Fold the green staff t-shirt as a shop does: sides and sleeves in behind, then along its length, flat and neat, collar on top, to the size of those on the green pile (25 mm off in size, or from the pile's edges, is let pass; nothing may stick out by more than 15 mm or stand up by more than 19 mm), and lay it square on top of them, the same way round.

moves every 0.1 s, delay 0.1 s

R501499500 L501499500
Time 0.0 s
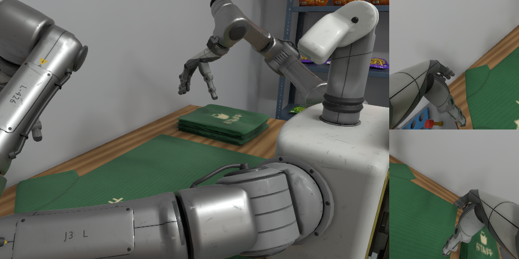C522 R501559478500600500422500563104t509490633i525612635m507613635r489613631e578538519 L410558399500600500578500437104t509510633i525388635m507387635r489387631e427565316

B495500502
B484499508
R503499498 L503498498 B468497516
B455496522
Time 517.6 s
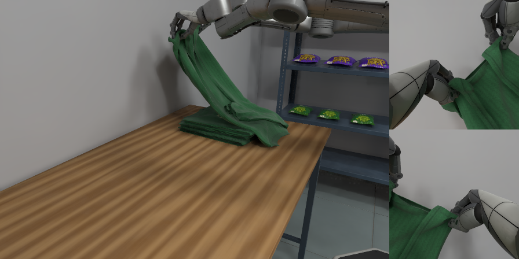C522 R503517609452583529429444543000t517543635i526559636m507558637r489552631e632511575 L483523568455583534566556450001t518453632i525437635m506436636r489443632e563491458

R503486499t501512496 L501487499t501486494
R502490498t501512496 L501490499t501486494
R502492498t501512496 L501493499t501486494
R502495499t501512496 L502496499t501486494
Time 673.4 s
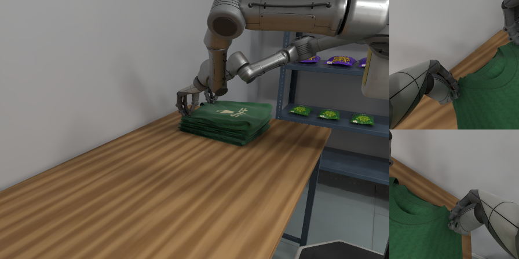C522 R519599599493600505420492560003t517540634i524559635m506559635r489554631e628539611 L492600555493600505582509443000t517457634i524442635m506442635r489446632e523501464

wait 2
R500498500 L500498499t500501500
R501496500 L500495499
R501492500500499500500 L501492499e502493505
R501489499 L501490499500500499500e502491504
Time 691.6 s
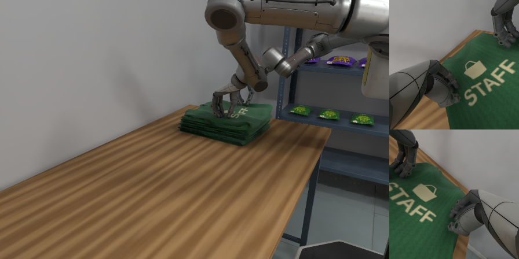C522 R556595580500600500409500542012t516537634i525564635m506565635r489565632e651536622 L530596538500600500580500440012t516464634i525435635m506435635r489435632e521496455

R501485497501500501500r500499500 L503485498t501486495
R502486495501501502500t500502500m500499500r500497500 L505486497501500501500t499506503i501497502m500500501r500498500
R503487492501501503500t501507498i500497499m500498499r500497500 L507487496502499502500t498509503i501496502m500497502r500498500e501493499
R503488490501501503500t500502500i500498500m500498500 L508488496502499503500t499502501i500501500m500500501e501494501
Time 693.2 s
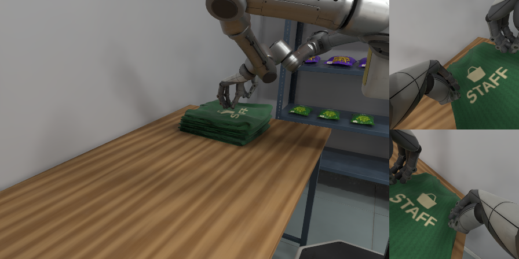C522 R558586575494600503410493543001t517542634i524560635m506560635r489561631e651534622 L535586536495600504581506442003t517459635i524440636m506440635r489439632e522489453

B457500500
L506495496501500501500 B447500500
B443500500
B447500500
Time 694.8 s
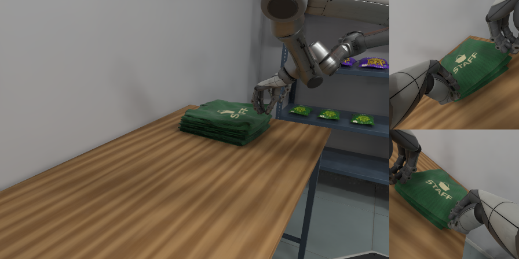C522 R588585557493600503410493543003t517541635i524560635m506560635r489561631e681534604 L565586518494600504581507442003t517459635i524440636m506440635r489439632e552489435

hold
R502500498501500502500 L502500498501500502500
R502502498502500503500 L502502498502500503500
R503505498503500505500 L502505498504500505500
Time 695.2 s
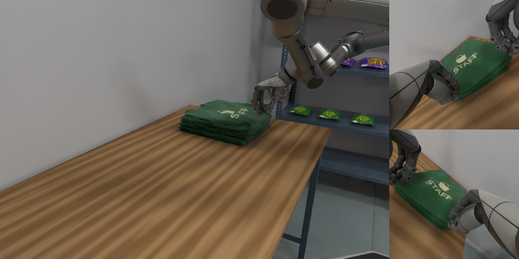C522 R588586557492600504410491543003t517541635i524560635m506560635r489561631e681534604 L565586518493600505581509442003t517459635i524440636m506440635r489439632e552490435

R503507497504500507500 L502507497505500507500
R503510496504500509500 L504509497506500508500
R504512496505500511500 L504511497507500509500
R504513497505500511500 L503512497507500510500e500525507
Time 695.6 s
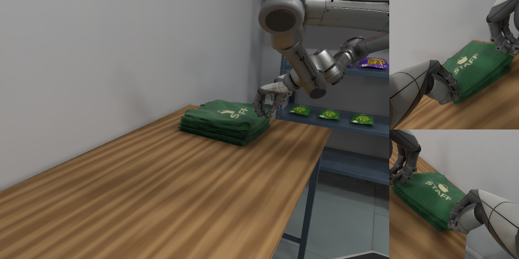C522 R588589556481598509412479542003t517541635i524560635m506560635r489561631e684540603 L565589517483598512579521443003t517459635i524440636m506440635r489439632e551496435

R503514497505500511500 L503514497507500510500e500525508
R502515497506501512500 L503515498508500511500
R502516497506501513500 L502516498508499511500e501540501
R502516496506501513500 L501516498508499511500e503546498
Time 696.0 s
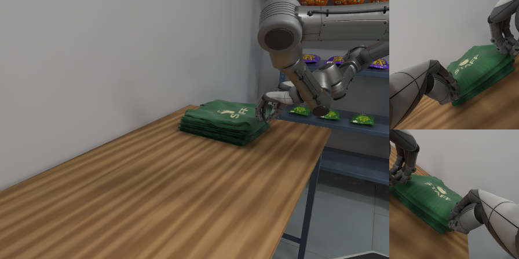C522 R589595555466592517417461541003t517541635i524560635m506560635r489561631e688550600 L566595517469592522575539446003t517459635i524440636m506440635r489439632e551507438

R501518496506501512500 L502518497508499511500e505544500
R501518497505501510500 L502518498507499510500e506542498
R501518498504500508500 L501518499506499507500e505537493
R499515500503500505500 L499516499504500504500e505527495
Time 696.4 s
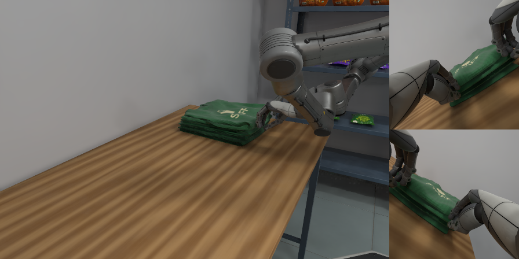C522 R588602555452584524425446538003t517541635i524560635m506560635r489561631e692560595 L566602517456584531569554452003t517459635i524440636m506440635r489439632e553525437

R497513501 L497513500502500503500
R497509501500500501500 L497509501
R498506501500500501500 L498506501
L499503500
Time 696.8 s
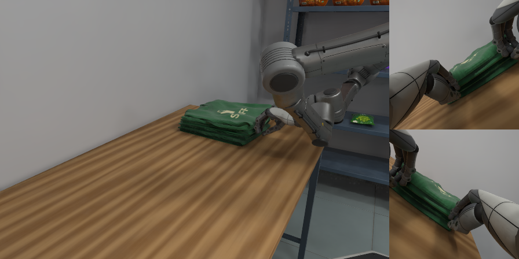C522 R587607555449582526427443537003t517541635i524560635m506560635r489561631e693563593 L564607518453582533567557453003t517459635i524440636m506440635r489439632e554533436

hold
hold
R500499500e497496501 L500499499
R499499500 L499499500
R498499501 L498499501
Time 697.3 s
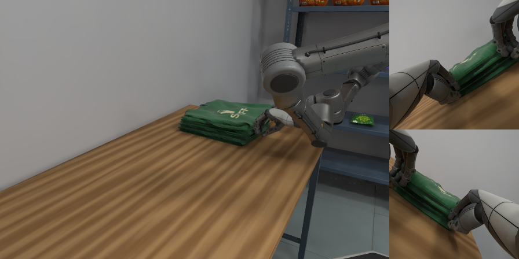C522 R587607556449582526427443537003t517541635i524560635m506560635r489561631e693563593 L564607518453582533567557453003t517459635i524440636m506440635r489439632e555533436

R497499501 L497500501
R496499502m500501501 L496499502
R495500502 L495499502
R495500502 L495499502
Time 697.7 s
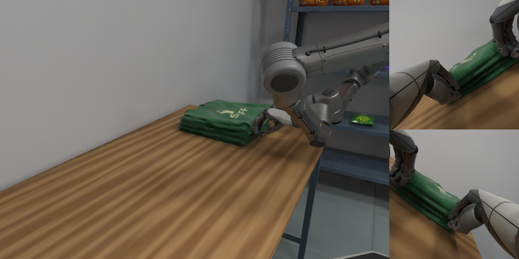C522 R586607556449582526427443537002t517541635i524559635m506559634r489561631e692563593 L563607518453582533567557453002t517459635i524440636m506441635r489439632e555533436

R496500502m500502501 L496500502
R497500501i501500500 L498500501m500499501
R498500501 L499499501
Rm500503502 L499499500m500498501
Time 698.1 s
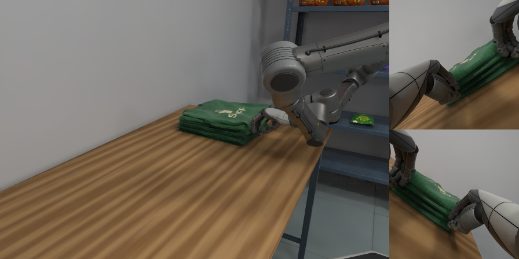C522 R584607557449582526427443537002t517541635i524559635m506559635r489561631e691563593 L561607519453582533567557453002t517459635i524440636m506441635r489439632e554532436

hold
Rm501503502
hold
Rm501503501
hold
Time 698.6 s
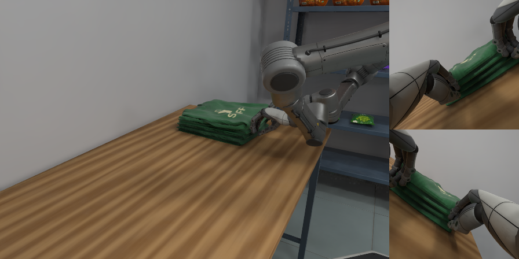C522 R584607558449582526427443537002t517541635i525559635m507560635r489561631e691562593 L561607520453582533567557453003t517459635i524440636m506440636r489439632e554532436

Rm500503501
R500499499
hold
R501498499 L501499499m501499500
R503497498 L503497498
R504495497499500499500 L505495496499500499500e498494500
R505492496499500497500m500499500 L506492495498500498500m500501500e497490500
R505487496498499495500m500498499 L504488496497500496500m499501500
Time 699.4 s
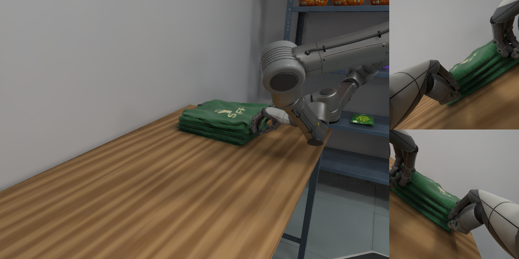C522 R584607557449582526427443537004t517541635i525559635m507562636r489561631e692562593 L562607519454582532568557453003t517459635i524440636m507439636r489439632e554532436

R502484497497499494500e493485508 L501484497496501494500
R498481498496499492500 L499482498495502492500
R497480497496498490500 L497480499494503491500
R497480497495496489500 L497480498493503490500e493465489
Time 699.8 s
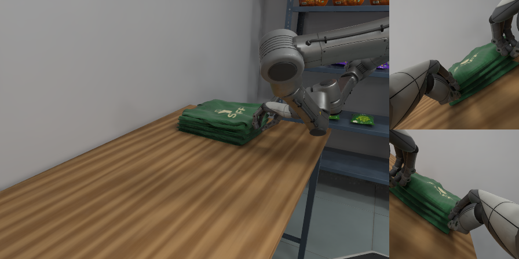C522 R585601556456587521422451539003t517541635i525559635m507560635r489561631e690557596 L563601518461588528571548449003t517459635i524440636m506440636r489439632e552524434

R497481496495496489500 L498481498493504491500e495465492
R496482495495496489500 L497482498493504491500
R494484495496496489500 L496484498493504491500
R490486495496496490500 L493486499493504492500
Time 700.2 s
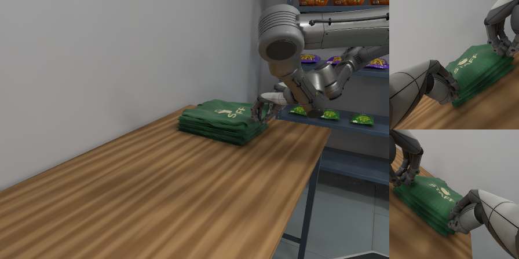C522 R584594554470594513413467537003t517541635i525559635m507560635r489561631e685547600 L562594517474594521574533441003t517459635i524440636m506440636r489439632e550510429

R487487495496497491500 L490488501493504492500
R484488496497497491500 L487488502494503492500
R482490496497496491500e475477499 L486490502494503493500
R482493496497496492500 L486493502494504494500
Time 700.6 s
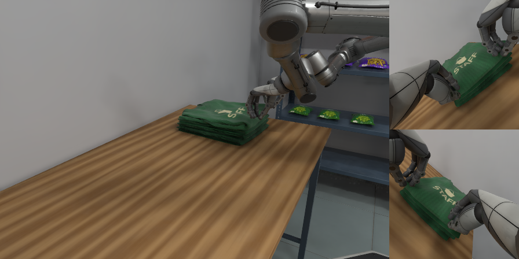C522 R579589553483598506408482534003t517541635i525559635m507560635r489561631e677539601 L558589517487598512574518435003t517459635i524440636m506440636r489439632e549500426

R483496497497497492500 L486496503494504494500
R483500498498497493500 L486499504495503495500e503484507
R483504498498497494500 L487502505495503495500e503488510
R486509499499498495500 L489504505496502496500
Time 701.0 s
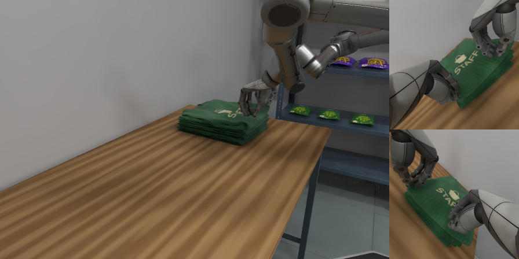C522 R572588551495600502405494530003t517541635i525559635m507560635r489561631e668532600 L552588519496600504571506430003t517459635i524440636m506440636r489439632e550492426

R492511499499499497500 L494507503
R497512500500499499500 L497509500499500499500
R501513499 L500512499
R502513499500500500500 L501514499
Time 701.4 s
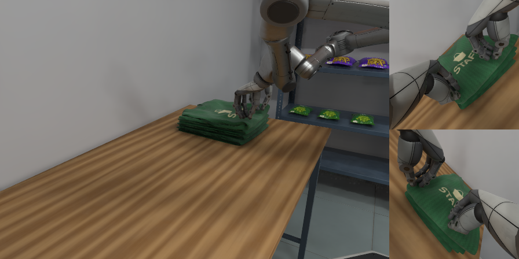C522 R568593551500600500404500527003t517541635i525559635m507560635r489561631e664533598 L549591520500600500570500428003t517459635i524440636m506440636r489439632e550492428

R501513499 L502515499
R500510500 L501514500
R501508500 L500511499
R501505500 L501507499
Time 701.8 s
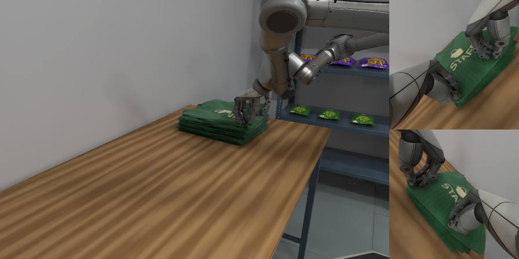C522 R568598551500600500404500527003t517541635i525559635m507560635r489561631e664536597 L549598520500600500570499428003t517459635i524440636m506440636r489439632e550497429

hold
hold
hold
hold
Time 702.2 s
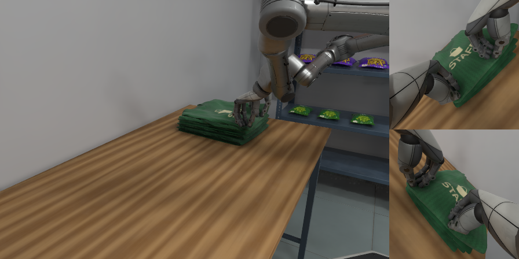C522 R568600551500600500404500527003t517541635i525559635m507560635r489561631e664537597 L549599520500600500570500428003t517459635i524440636m506440636r489439632e550499429

R501497499 L500498499i501500499e501496504
R501493499r500499500 L501494500t500500499
R501489500 L502491500
R501487501 L502488500
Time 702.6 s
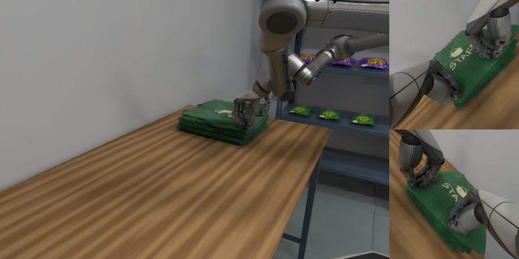C522 R568598551500600500404500527003t517541635i525559635m507560635r489560631e664537597 L549598520500600500570500429003t517459634i525440635m506440635r489439632e550497430

R502486502e499489503 L502487501
R503487502r500501500 L502488503t500497499i499500500m500501499r500503500
R504490505 L504492505t501492498i499504499m500503499r500505500
R506494508 L507494509t500501501i500500501m501500500r500500499
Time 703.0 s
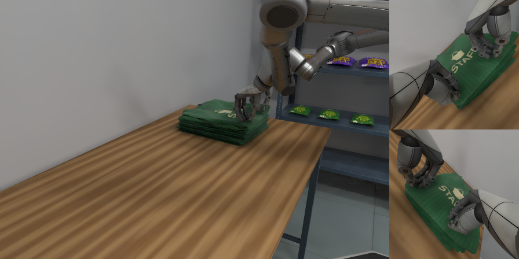C522 R569593552500600500404500527003t517541635i525559635m507560635r489560631e665533598 L550594521500600500570500429001t517458633i525440635m506441635r489441632e550494430

R508497513 L509496512t499501500i500499500m501500500r500500499
R509498515 L510497514t499504502i500498501m500498501r500497500
R509499514 L510499514t500502501i500499500
R508501511 L508501511e503503515
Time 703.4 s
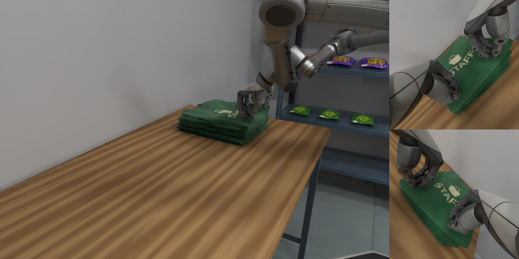C522 R572592558500600500404500527003t517541635i525559635m507560635r489561631e669531601 L553592526500600500570500428002t517459634i525440635m507440635r489441631e551493434

R506507507 L506507507e502507512
R504512505 L504512504e501511509
R502514502 L503514502
R501512499 L501511500
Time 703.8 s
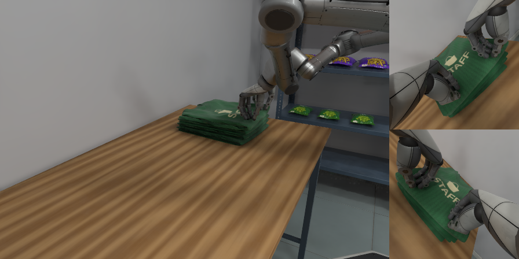C522 R574596561500600500404500527003t517541635i525559635m507560635r489561631e673532602 L555596530500600500570499428003t517459635i525440635m506440636r489440631e552496439

R500508498 L501508499
R501506499 L501506499
hold
Rm499500500 L501502499
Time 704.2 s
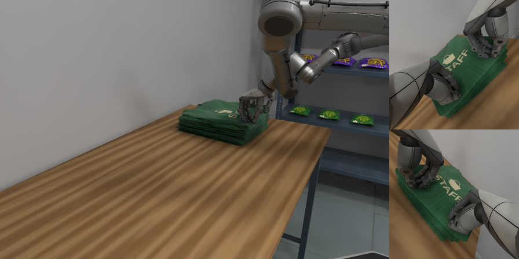C522 R574599561500600500404500527003t517541635i525559635m507560635r489561631e673534601 L555599530500600500570500428003t517459635i525440635m506440635r489440631e552499440

Ri499501501
Li500500501
hold
Ri500501500
hold
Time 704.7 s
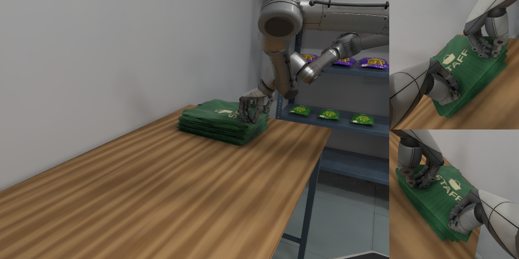C522 R574599561500600500404500527003t517541635i524559636m506560635r489561631e673535601 L555599530500600500570500428002t517459634i525440636m506440635r489440631e552499440

R501498500 L500499499
R501494500t500500499i501501500m501499500 L500496499m500500499
R501490500e498490502 L501492499
R501487500 L502488500i500499500
R502486501t500500501 L503487501m500500501
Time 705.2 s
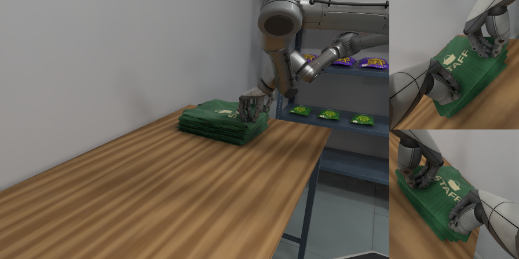C522 R574597561500600500404500527002t517541634i525560635m507560635r489561631e673533602 L555598530500600500570500429002t517459635i525440636m506440635r489440631e552498440

R503488502t500500501 L503489502
R504492505i500499500m500501500 L504492505
R505495508 L507495508e504495512
R508496511 L510497511i500501500
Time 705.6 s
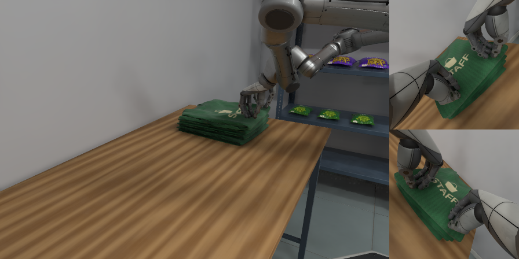C522 R575593562500600500404500527003t517541635i525560636m507560635r489561631e674529603 L556594531500600500570500429003t517459635i525440636m506440636r489440631e552495440

R510497512 L511498513
R509499511 L510499512
R506502508 L508501509
R504507506 L505506506
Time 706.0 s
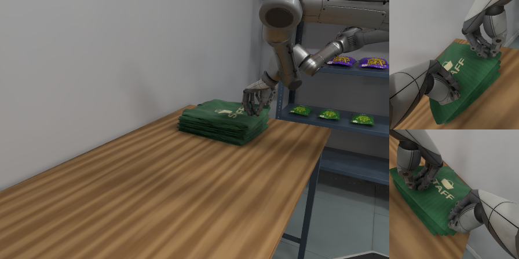C522 R578592567500600500404500527003t517541635i525559635m507560635r489561631e679528605 L560593537500600500570499428002t517459635i525440636m506440636r489440631e554494446

R503512504 L503512503
R502514501 L502514501
R501512499 L501512499
R501508499 L501508499
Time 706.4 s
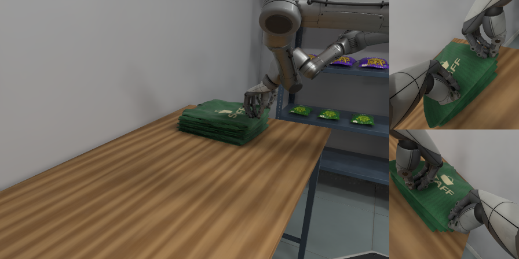C522 R579597570500600500404500527003t517541635i525559635m507560635r489561631e681530605 L562598539500600499570499429002t517459635i525441636m506440636r489440631e555499449

R501505499 L501505498
Le500502501
L500501499
R500501499i499501500
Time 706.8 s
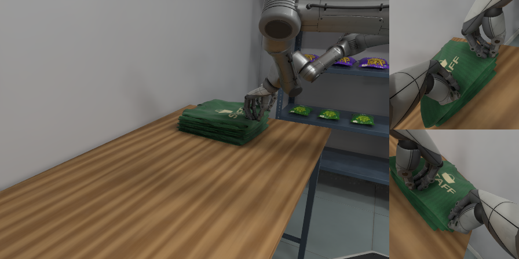C522 R579599570500600500404500527003t517541635i525559635m507560635r489561631e681532605 L562600539500600500570500429002t517459635i525441636m506440636r489440631e555501449

Lr500499500
hold
Rt500500499
hold
R500498499i501500500 L500498498
R500495499i501501500 L499495498i500499500m500499500
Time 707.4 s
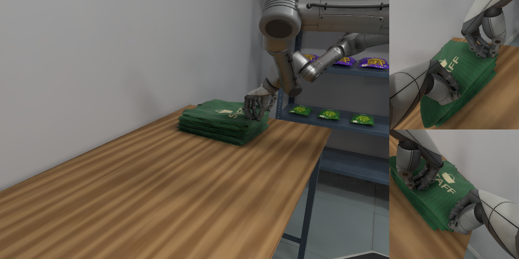C522 R579599570500600500404500527003t517541634i524560635m507560635r489561631e681532604 L562600539500600500570500428002t517459635i525441636m506440636r489439631e555501449

R500491499500501500500 L498490498500499500500
R499488500500502500500t500499500i500502500m500501500r500501500 L497486497501498500500
R498487500500503500500i500501500 L496486496501498500500t500501500i500499500r500499500e500489497
R497488500500503500500t500498500i500501500m500502500r500502500 L495488495500497500500
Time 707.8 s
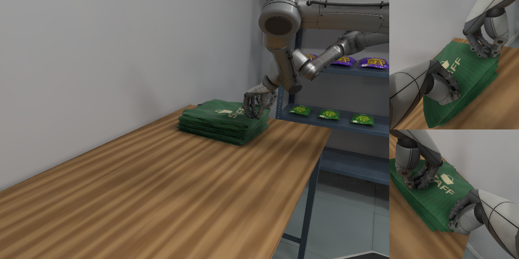C522 R579596570500600500404500529004t517541634i525561635m507560635r489561631e681530605 L561597539500600500571500429003t517459635i525440636m506439636r489439631e555498448

R496491501500503500500r500501500e492495499 L492492495500496500500t500502500i500498500m500499500r500498500
R494495502501504500500t500498500i500502500m500502500r500502500e491496498 L490495494500496500500t500501500i500500499r499500500
R493498502501505500500 L487498493500495500500t500502500i500498500m500497500r500498500
R492497503500505500500t500498500i500502500m500502500r500502500 L485498492500495500500t500501500i500499500m500499500r500499500
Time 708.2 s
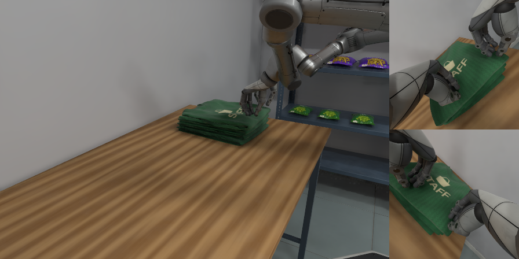C522 R577593571500600500406500533007t517539634i525562635m507563635r489563631e679528605 L558593537500600500574500433006t517461635i525439635m506439636r489438631e554495446

R491497503500505500500 L484498491500495500500t500502500i500497500m500497500r500497500
R491498503500506500500t500498500i500502500m500502500r500502500 L483498490500495501500t500501500i500499500m500500499r500499500
R491498503500505500500 L483498490500495501500t500502500i500497500m500498500r500498500
R491498503500504500500 L483499490500495500500t500501500i500499500m500499500r500499500
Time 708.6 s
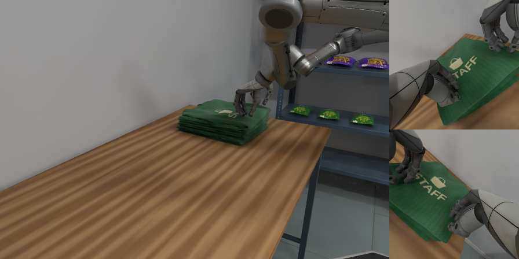C522 R573593573500600500409500541012t516537634i525564635m507565635r489565631e675529603 L551593534500600500579500439010t516462635i525437635m507436635r488435631e553495443

R492499503501503501500 L484499491t500502500i500498500m500498500r500498500
R493500503501502501500 L485500492500498500500r500499500e499499496
R494505503 L488504493m500499500
R494509502 L489509493
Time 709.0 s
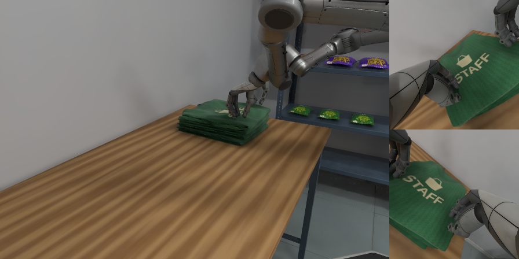C522 R569593574500600500411500545013t516536634i525565635m507565635r489566631e673530602 L544593530500600500582500443013t516464635i525435635m507435635r488434631e552495440

R496512501 L493512494
R499512500500500500500 L497511497
R501510500 L500510499
R501507499 L501507499
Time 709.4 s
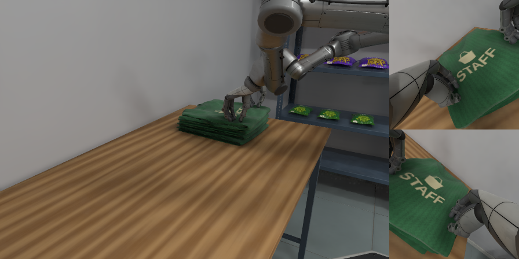C522 R568597575500600500411500545013t516536634i525565635m507565635r489566631e671533601 L541597529500600500582500443014t516465635i525434635m507434635r488434631e552498439

L501504499
L501502499
R501500499t500499501m499501500
hold
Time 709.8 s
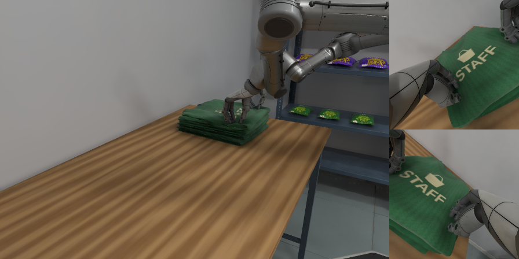C522 R568599575500600500411500545013t516536634i525565635m507565635r489566631e671534601 L541599529500600500582500443014t516465634i525434635m507434635r488434631e552500439

hold
Rm500500501
Li500501500
R501498499 L501499499t500499499
R500495499m500499500r500499500 L501496499
R500491499t500500501i500499500 L501492499t500497499r500503500
R501487498t500501500i500501500 L501488498t501493499i500504499m500502500r500506500
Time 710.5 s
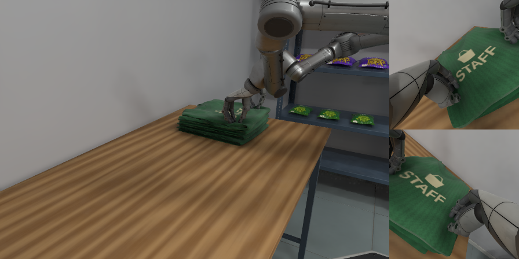C522 R568598575500600500411500545013t516536635i525565635m506565636r489565631e671534601 L541599529500600500582500443013t516464634i525435635m507434635r488434631e552499439

R502484497t500502499i499500500r500498500e497489502 L501485498t501487497i499507498m500503499e502487501
R502483497t501508497i499496499m500497499r500495500 L502483498t501484495i499509497m500505498
R503484496t501513496i499493498m500495498r500494500 L504484498t501487495m500504498r500502500
R504485494500500499500t500499501i501500501m500499500r500500499 L505485497499500499500t498509503i501497502m500499501r500498500
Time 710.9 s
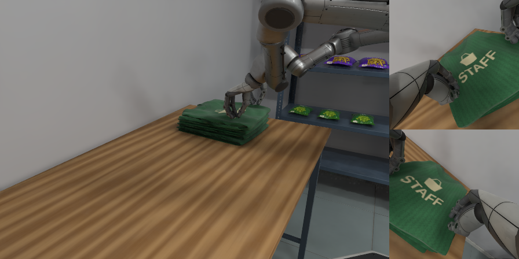C522 R568592575500600500411500545006t517541633i524563635m506563635r489562632e671530602 L541593528500600500582500443000t518452631i524441634m507438634r488440631e552495438

R506486492499500498500t499494502i501503501r500501500 L507487496t498508503i500497501r500499500
R508487490499500498500t499498500i501500500m500500501 L509487495498500498500t499501501i500501500m500499501r500498500
R510488489499500497500t500499500i500498500 L511488493498500497500t499503501i500500501m500501500
R511489488498500496500t500503499 L514488492498500497500t500498500i500502500m500501500r501500500
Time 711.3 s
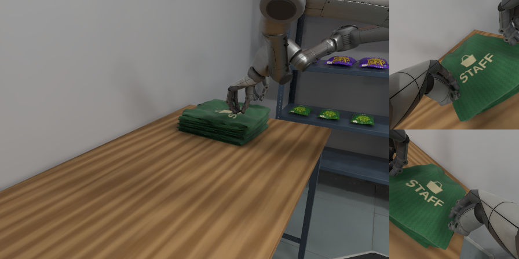C522 R571587571502600499411502545005t517541633i525562635m506562635r489562631e672527603 L544588527502600499582497443002t517457633i525440635m507437635r488438631e552490437

R511490487498500496500t500507498i499497499m500499499 L515490491498500497500t499503501i500500501r500501500
R511493487498500496500t499498501i500501500m501500500 L514492492497500497500m500501501e503488502
R510495488499500496500t500502499i500497499m500498499 L512494493497500497500i500499500e503489503
R508496491499500497500t500507497i499494498m500497499 L510496495498500497500m500501500e502493502
